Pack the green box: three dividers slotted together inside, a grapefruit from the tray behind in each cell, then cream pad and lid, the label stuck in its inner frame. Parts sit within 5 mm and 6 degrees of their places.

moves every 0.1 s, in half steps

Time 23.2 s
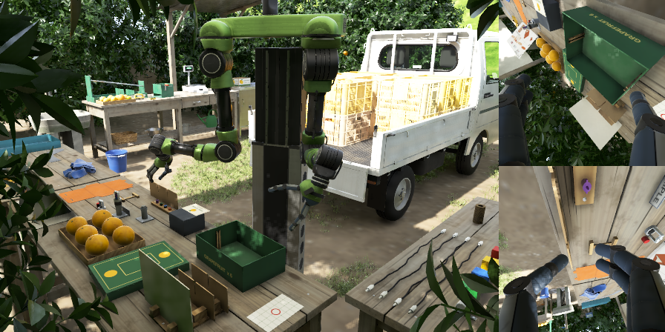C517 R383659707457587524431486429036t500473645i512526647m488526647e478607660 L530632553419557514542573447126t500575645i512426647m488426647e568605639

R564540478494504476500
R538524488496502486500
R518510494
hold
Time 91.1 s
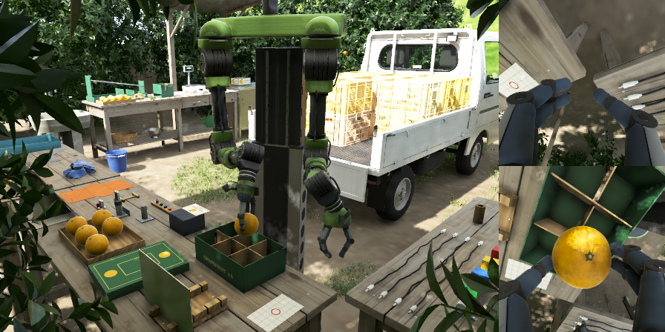C517 R501643551499600503523497597071t500455645i512543647m488544647e473606646 L571661527493596475599510512029t500524645i512477647m488478646e569607625

R620520462500466496500
R588528472500472496500
R552526484500480498500
hold
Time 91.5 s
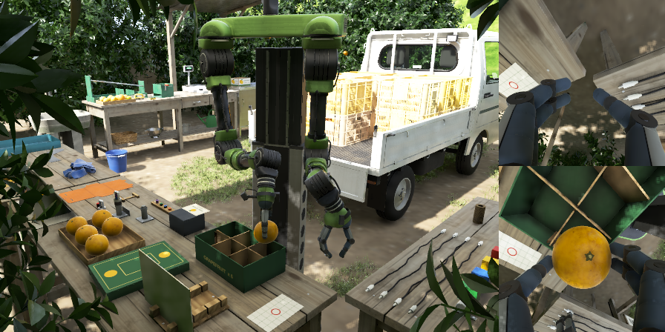C517 R515647546499600504508496600071t500455645i512543647m488544647e479604639 L571661527493596475599510512029t500524645i512477647m488478646e569607625

R508506500
hold
hold
hold
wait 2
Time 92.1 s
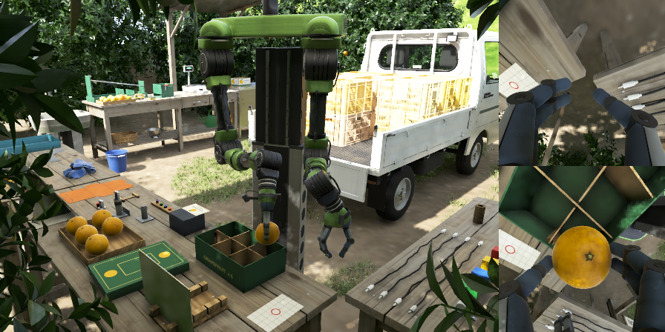C517 R516648546500600504507496600071t500455645i512543647m488544647e479604638 L571661527493596475599510512029t500524645i512477647m488478646e569607625

R496496502
hold
R496496504
hold
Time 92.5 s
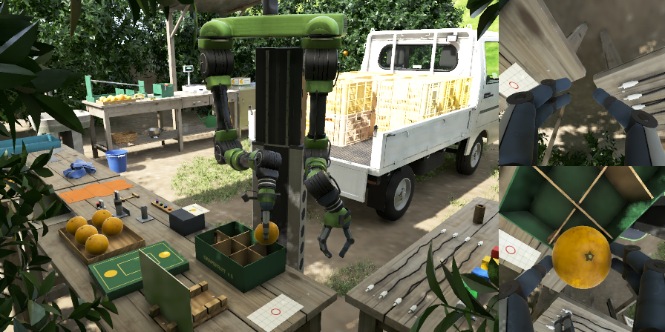C517 R515648546500600504507496600071t500455645i512543647m488544647e479604638 L571661527493596475599510512029t500524645i512477647m488478646e569607625

hold
hold
R500516498500504498500
R500534492498508498500
R500554492
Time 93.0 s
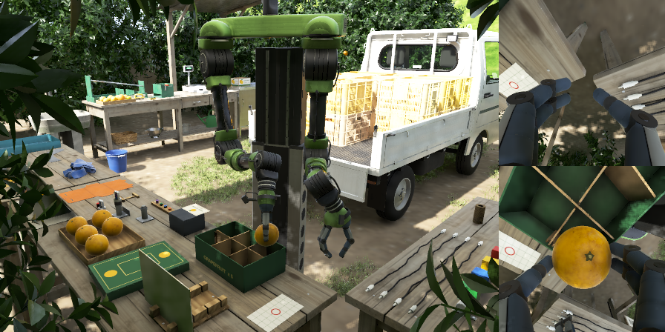C517 R515650546500600504509496600071t500455645i512543647m488544647e479604638 L571661527493596475599510512029t500524645i512477647m488478646e569607625

R500562496
R500564502500502500500
R500558504
R500546504
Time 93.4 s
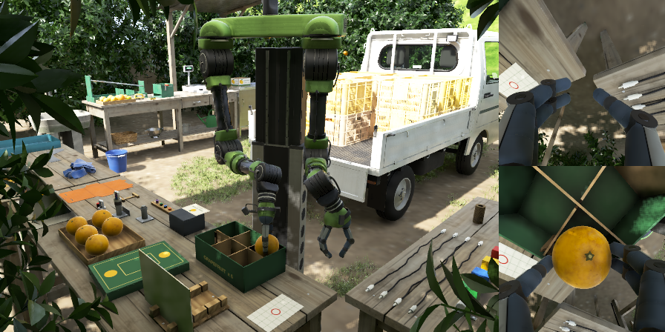C517 R515661545500600503511497599071t500455645i512543647m488544647e479604638 L571661527493596475599510512029t500524645i512477647m488478646e569607625

R500534502
R498518502
hold
hold
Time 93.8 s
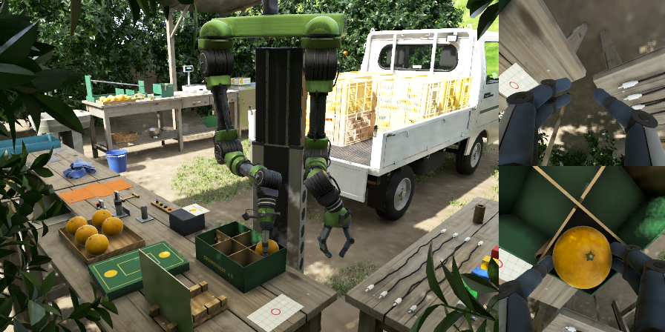C517 R515665545501600503511497599071t500456645i512544647m488545646e479604638 L571661528493596475599510512029t500524645i512477647m488478646e569607625

hold
R500506504t500511499i500491499m500489499
Rt500504500i500497500m500496500
Rt500499500i500501500m500501500
Rt500497500i500501500m500502500
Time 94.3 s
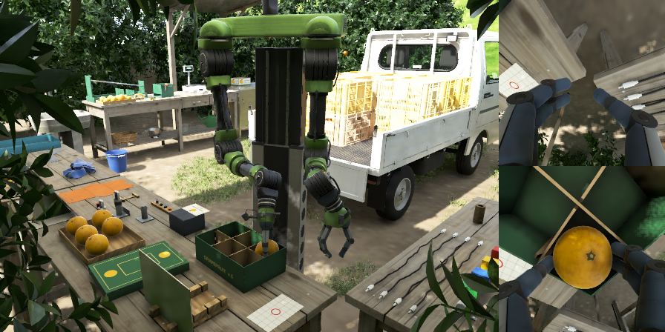C517 R515665545501600503511497599072t500457645i512546647m488545646e479604638 L571661527493596475599510512029t500524645i512477647m488478646e569607625

R498500504
R498482504
R496458504500502500500
R488438504500506500500
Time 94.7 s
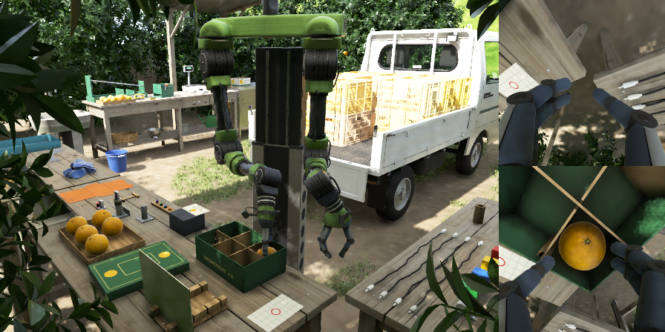C517 R515662545501600503511497599075t500454645i512546647m488547646e479604638 L571661527493596475599510512029t500524645i512477647m488478646e569608625

R468434510500512500500t500499500m500499500
R432442516500520500500
R396454522500528502500
R366464527500532502500m500499500
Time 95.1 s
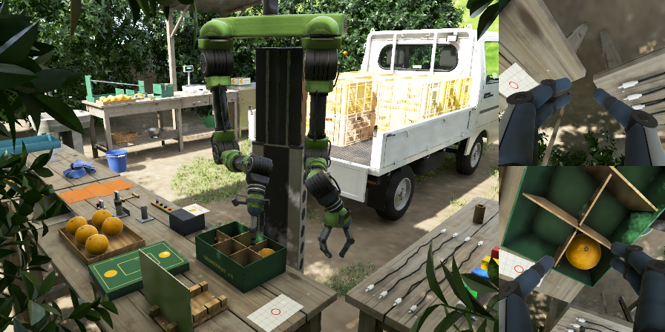C517 R506653546501600503520497598075t500454645i512546647m488546646e476605641 L571661527493596475599510512029t500524645i512477647m488478646e569607625

R348474531500534502500
R340482533500532502500
R340486533500532502500t500500501
R340490533500532502500
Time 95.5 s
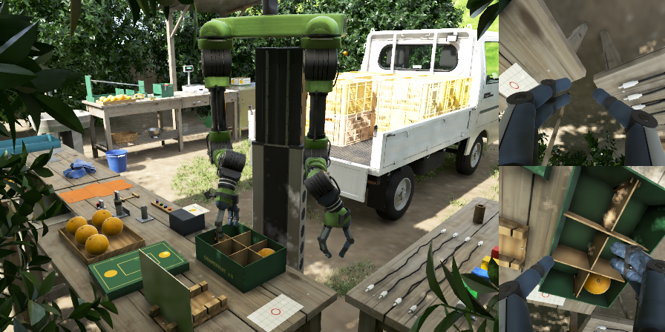C517 R478649551501600502540497591075t500453645i512546647m488546646e470607649 L571661527493596475599510512029t500524645i512477647m488478646e569607625

R340492531500532502500
R340496531498530502500
R340498531498530502500
R340502533500530502500
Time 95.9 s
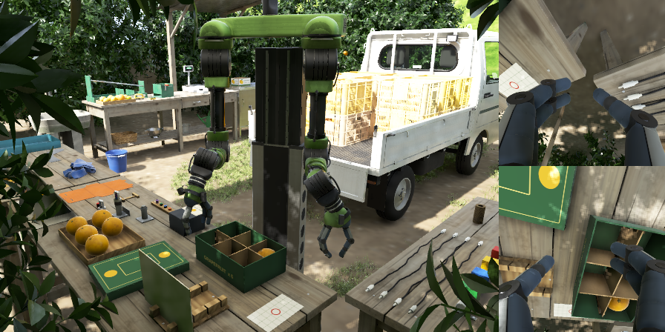C517 R451649556502600502556498583075t500453646i512546647m488546646e467607654 L571661527493596475599510512029t500524645i512477647m488478646e569607625

R338502533500530502500
R340504531500530504500
R340504531498530504500
R340506531500530504500
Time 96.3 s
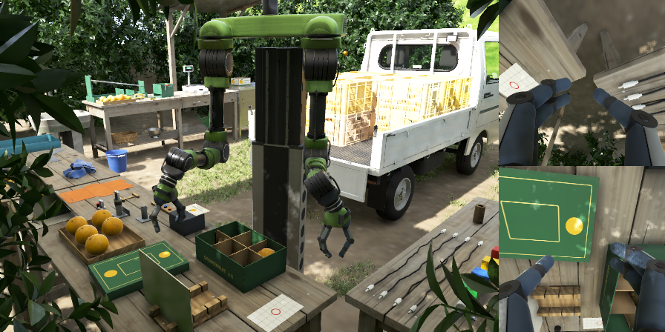C517 R425649561501600501569498572075t500453646i512546647m488546646e464607654 L571661527493596475599510512029t500524645i512477647m488478646e569607625

R340508531500530502500
R340510531500530502500
R340512531500530502500
R340514531498530504500
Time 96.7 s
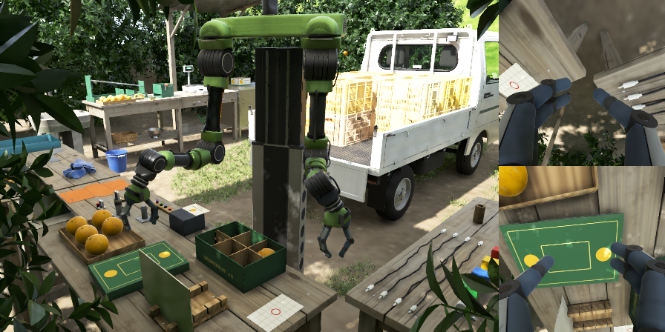C517 R401651565501600501579498561075t500453646i512546647m488546646e459606649 L571661527493596475599510512029t500524645i512477647m488478646e569607625

R340516531500532504500
R340520531500532504500
R344524529500532502500
R352530529498532502500
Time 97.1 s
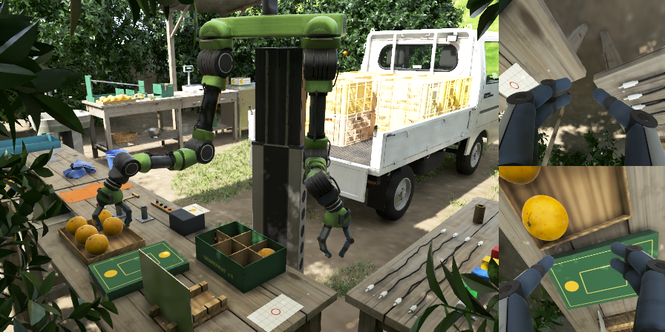C517 R372655570501600501590499543075t500453646i512546647m488546646e448603641 L571660527493596475599510512029t500524645i512477647m488478646e569607625

R368536525498530502500
R398538520500526502500
R432538512500522502500
R466526506
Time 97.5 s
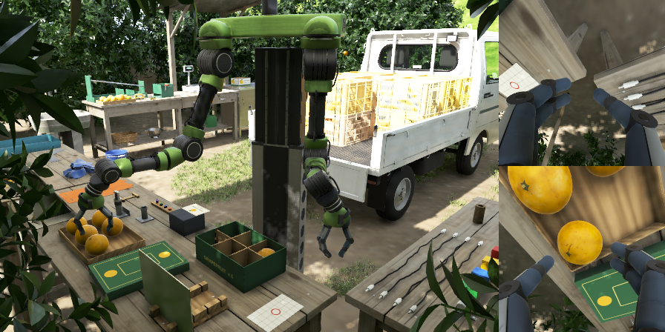C517 R355662573501600500596499529075t500453646i512546647m488546646e437599636 L571660528494596474599510512029t500524645i512477647m488478646e569607625

hold
hold
hold
R502498502500500502500
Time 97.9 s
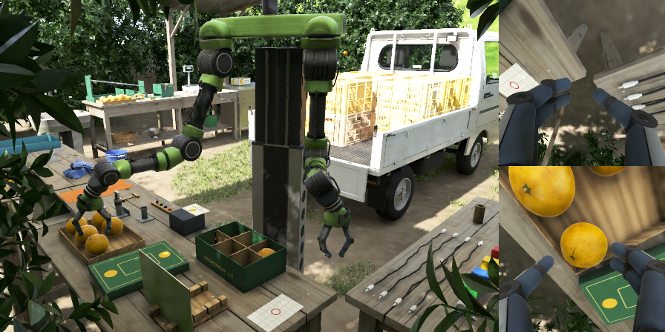C517 R354663573500600500596500528075t500453646i512546647m488546646e436598635 L571660528493596474599510512029t500524645i512477647m488478646e569607625

hold
R502512500t500493500i500507500m500507500
R502532498
R504552498
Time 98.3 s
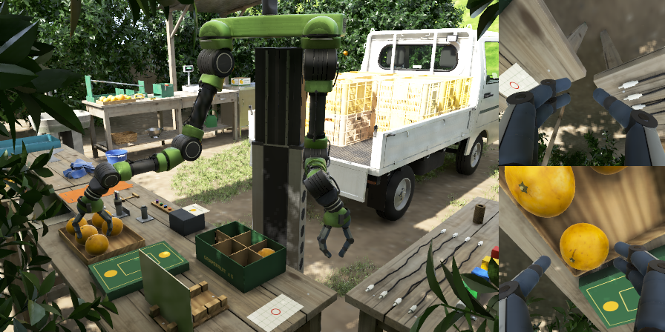C517 R354666573500600500596500528086t500448646i512551647m488551647e436598635 L571660528493596475599510512029t500524645i512477647m488478646e569607625

R504560498
R504550500
hold
hold
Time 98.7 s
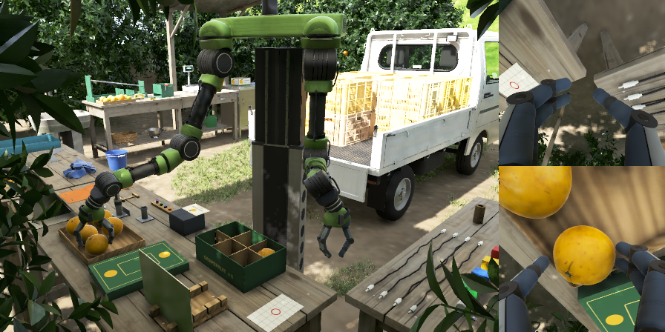C517 R354674573500600500596500528088t500447646i512552647m488552647e434597633 L571660527494596475599510512029t500524645i512477647m488478646e569607625

hold
hold
hold
R502500502500502500500
R504500500
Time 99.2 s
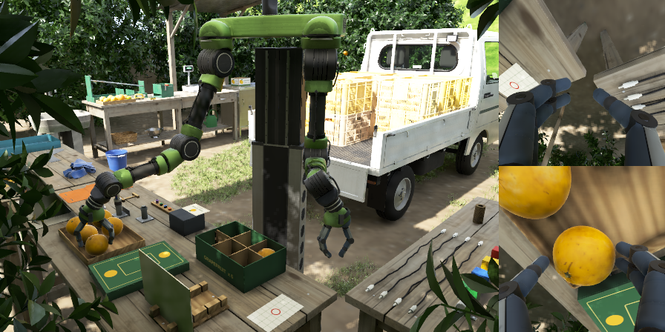C517 R354674573500600500596500527088t500447646i512552647m488552647e434597633 L571660528493596475599510512029t500524645i512477647m488478646e569607625

hold
hold
hold
Rt500503500i500496500m500496500
Rt500511500i500488500m500488500
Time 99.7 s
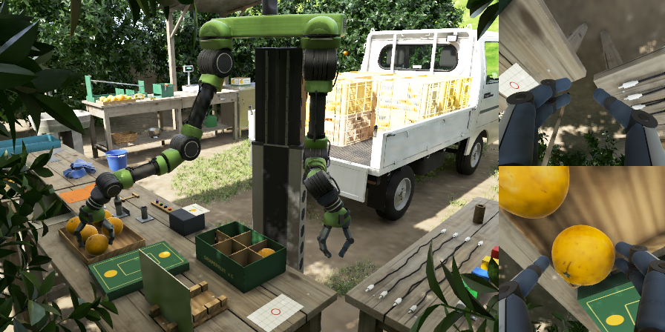C517 R355674573500600500596500527085t500448646i512550647m488550646e434597633 L571660527493596474599510512029t500524645i512477647m488478646e569607625

Ri500488500m500488500
Rt500505500i500496500m500499500
Rt500504500i500497500m500498500
Rt500510499i500493500m500493500
Rt500515499i500488500m500488500
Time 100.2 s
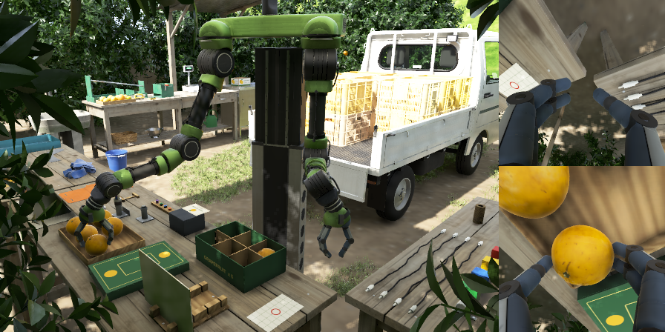C517 R355674573500600500596500527075t500453646i512546647m488546647e434597633 L571660527494596475599510512029t500524645i512477647m488478646e569607625

hold
Rt500516498i500485499m500486499
Rt500517498
hold
Rm500486499
R502492502
R502474502
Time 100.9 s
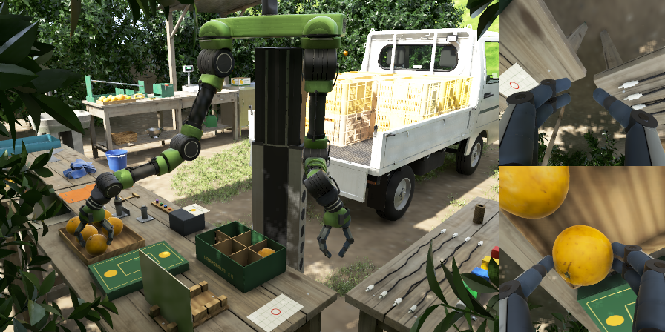C517 R355674573500600500596500527072t500455645i512545647m488544647e435597633 L571660527494596474599510512029t500524645i512477647m488478646e569607625

R504454502
R510436498500494502500
R526428494500488500500
R560428482500478500500
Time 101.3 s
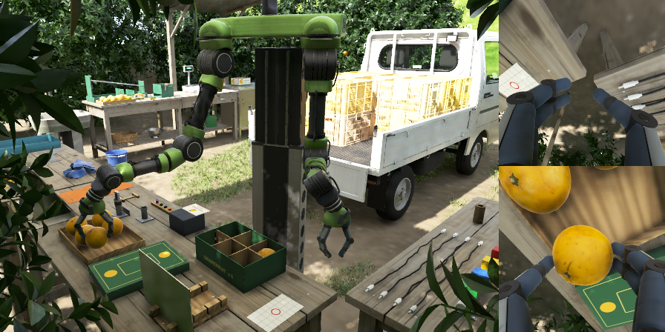C517 R357664572499600500595501531072t500455645i512545647m488544647e437599635 L571660528494596475599510512029t500524645i512477647m488478646e569607625

R594434472500472500500
R626442464500466500500
R644448457500464498500
R652454455502464498500
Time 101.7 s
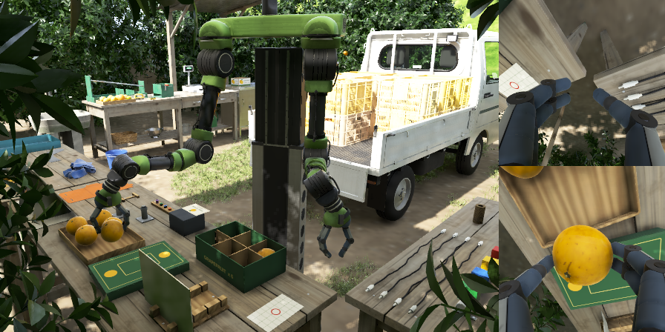C517 R377655566499600500588500548072t500455645i512545647m488544647e447603640 L571660528494596475599510512029t500524645i512477647m488478646e569607625

R654458453502464498500
R654464455502464498500
R656468455500466498500
R656472455500466498500
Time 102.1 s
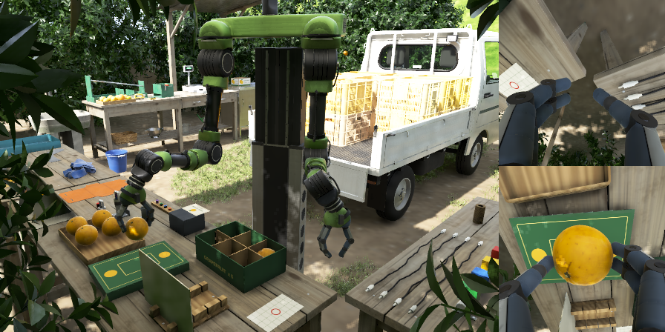C517 R402649558499600501576500565072t500455645i512545647m488544647e456605644 L571661527494596475599510512029t500524645i512477647m488478646e569607625

R656472453500466498500
R656474453500466498500
R656476453500466498500
R656480453502466498500
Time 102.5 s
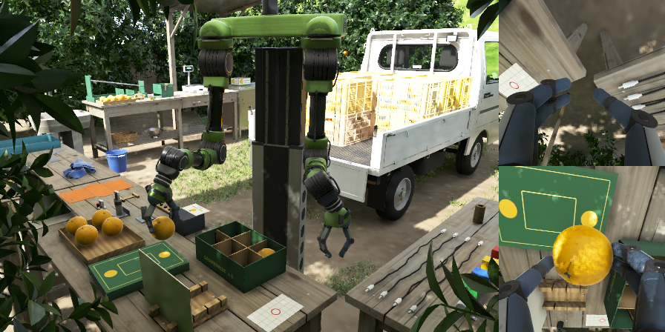C517 R428645551499600501562499578072t500455645i512544647m488544647e462606646 L571661527494596475599510512029t500524645i512477647m488478646e569607625

R658482453502466498500
R658482453500466496500
R658484453500466496500
R656488453500466496500
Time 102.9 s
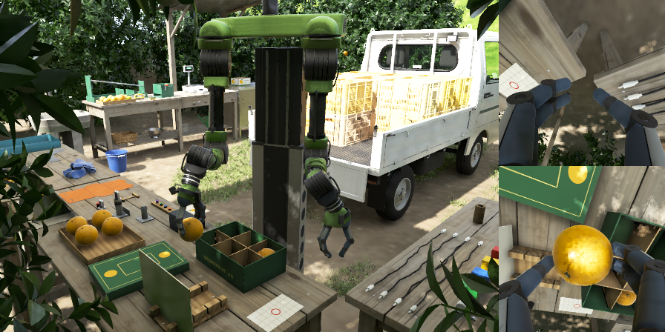C517 R454643543500600502546498589072t500455645i512544647m488544647e466606643 L571661527494596475599510512029t500524645i512477647m488478646e569607625

R658490453500464498500
R658494453500464498500
R656498453500464498500
R648506457502464498500
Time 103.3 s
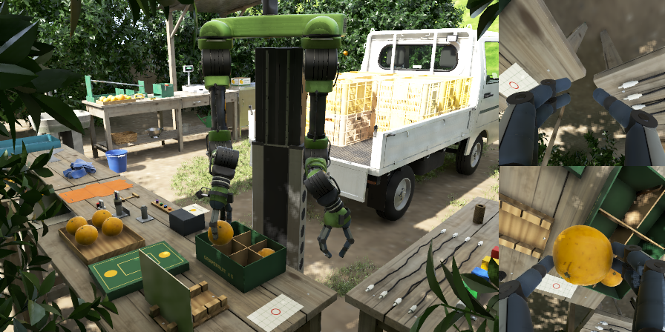C517 R480643535500600503527497596072t500455645i512544647m488544647e471604635 L571661527493596475599510512029t500524645i512477647m488478646e569607625

R634514461502464498500
R604522470500468498500
R570528480500476498500
R536522492498484498500
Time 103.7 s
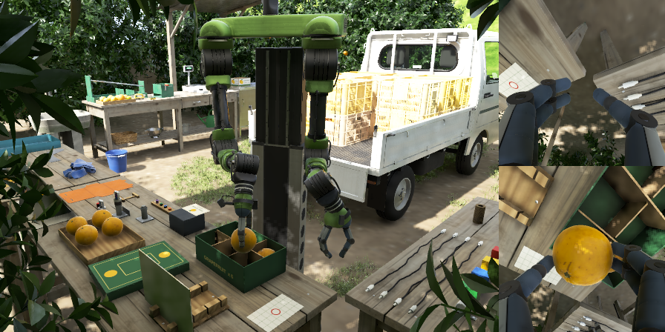C517 R496646530499600504511496599072t500455645i512544647m488544647e476601629 L571661527493596475599510512029t500524645i512477647m488478646e569607625

R514512498
hold
hold
hold
hold
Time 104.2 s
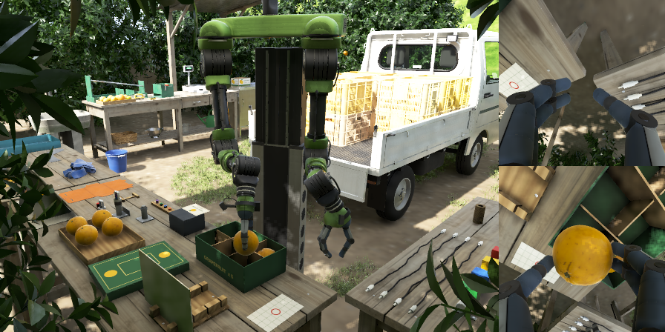C517 R498648530500600503507497600072t500455645i512544647m488544647e476601628 L571661527493596475599510512029t500524645i512477647m488478646e569607625

hold
R498496504
R496496504
hold
hold
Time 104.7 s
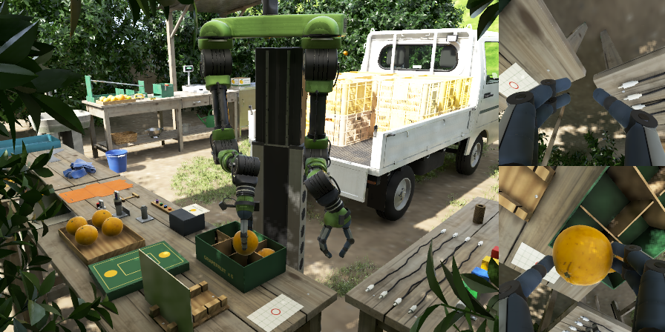C517 R497648530500600503507497600072t500455645i512544647m488544647e476601629 L571661527493596475599510512029t500524645i512477647m488478646e569607625

hold
R502516502500506500500
R504536500502510500500
R504554500
R502562500
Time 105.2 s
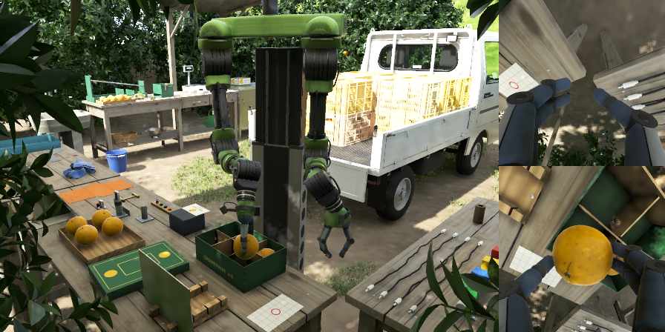C517 R498653529500600504511496599072t500455645i512544647m488544647e477601628 L571661527493596475599510512029t500524645i512477647m488478646e569607625

R500562502
R498558502
R498546504
R498534504
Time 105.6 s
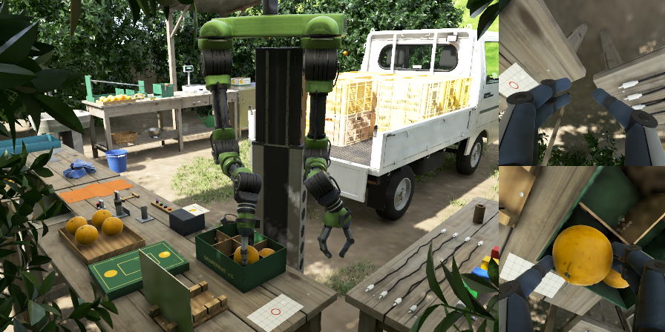C517 R498662529500600504511496599072t500455645i512544647m488544647e477601628 L571661527493596475599510512029t500524645i512477647m488478646e569607625

R500518504
hold
R500500502
hold
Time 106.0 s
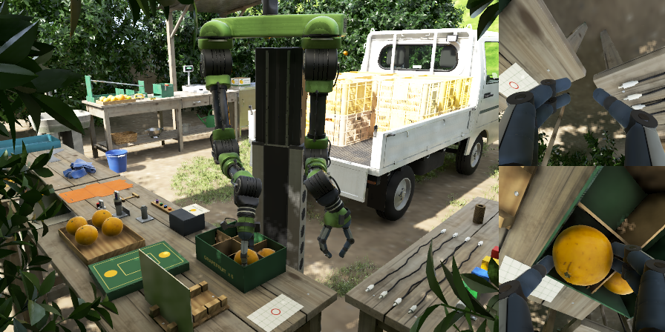C517 R498666530500600504511496599072t500455645i512544647m488544647e477601628 L571661527493596475599510512029t500524645i512477647m488478646e569607625

hold
R500498502t500511500i500490499m500490499
Rt500504500i500496500m500497500
Rt500499500i500501500m500501500
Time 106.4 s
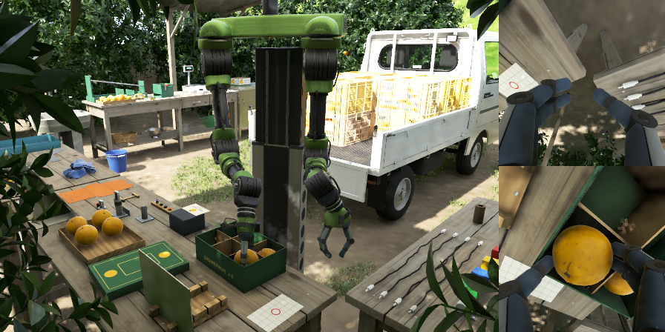C517 R498666530500600504511496599072t500455645i512545647m488544647e477601628 L571661527493596475599510512029t500524645i512477647m488478646e569607625

Rt500498500i500502500m500502500
R500494502
R500474502
R498452502i500499500m500502500
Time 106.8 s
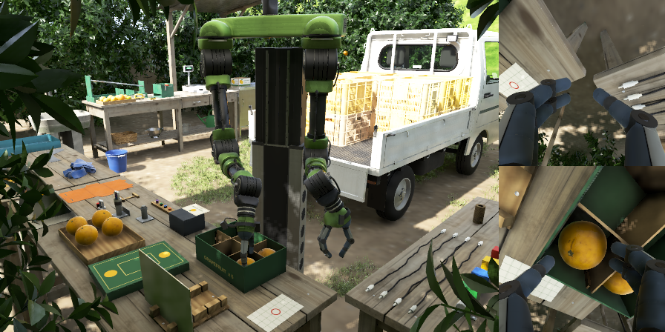C517 R498665529500600504511496599074t500454645i512546647m488545647e477601628 L571661527493596475599510512029t500524645i512477647m488478646e569607625

R488438508500508500500
R472434518500516500500t500499500
R438444538500528500500
R408454558500536500500
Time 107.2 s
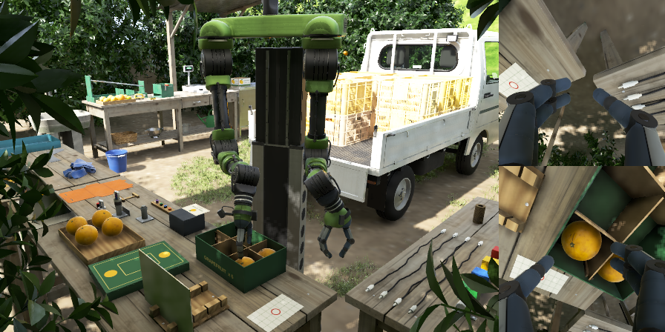C517 R494655531501600504519496598076t500453645i512546647m488546647e475602631 L571661527493596475599510512029t500524645i512477647m488478646e569607625

R380466572500540500500i500501500
R366474581500542502500
R360482585500542502500
R360486587500542502500
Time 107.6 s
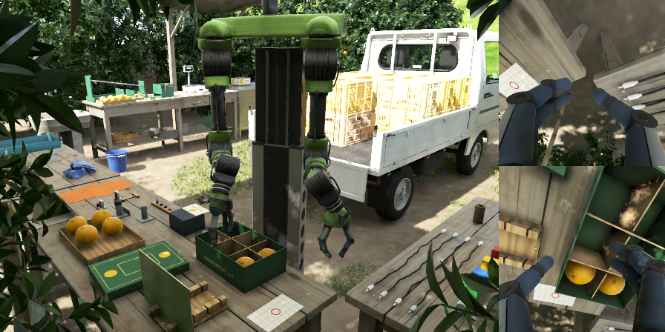C517 R473650543501600503541497591076t500453645i512546647m488546647e469606643 L571661527493596475599510512029t500524645i512477647m488478646e569607625

R360490587500540502500
R360494585500540502500
R358496585500540502500
R358498585500540502500
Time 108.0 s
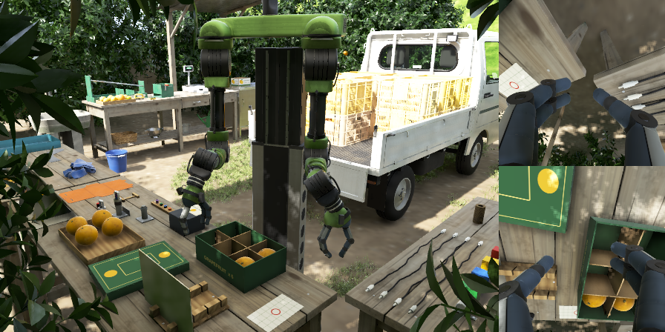C517 R453649555502600502559497581076t500453645i512546647m488546647e466607655 L571661527493596475599510512029t500524645i512477647m488478646e569607625

R358500585500538504500
R358502585500538504500
R358504585500538504500
R358506585500538502500
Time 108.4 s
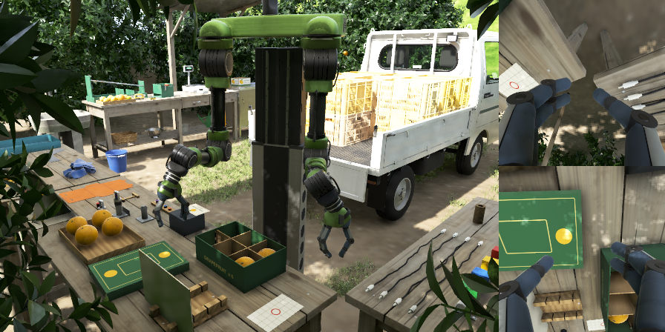C517 R427649571502600501577498564076t500453645i512546647m488546647e467608662 L571661527493596475599510512029t500524645i512477647m488478646e569607625

R360508585500538502500
R360508585500538502500
R358510585500538504500
R358512585500540504500
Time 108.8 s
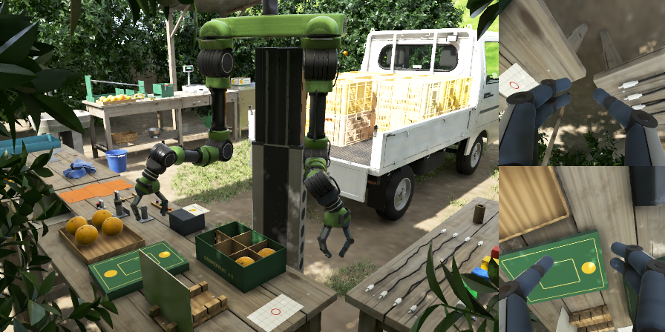C517 R403650584502600501589498545076t500453645i512546647m488546647e467608662 L571661527493596475599510512029t500524645i512477647m488478646e569607625

R358516585500540504500
R358518583500540502500
R358522583500540502500
R360526583500542502500
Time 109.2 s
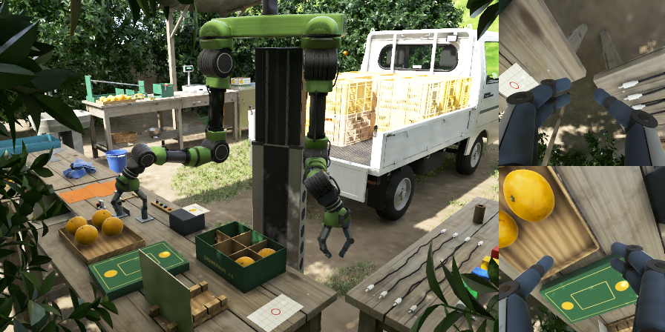C517 R383653596501600500596499527076t500453645i512546647m488546647e462608658 L571660527493596475599510512029t500524645i512477647m488478646e569607625

R368532579502542504500
R382536570502540504500
R410538554500534502500
R438538536500528502500
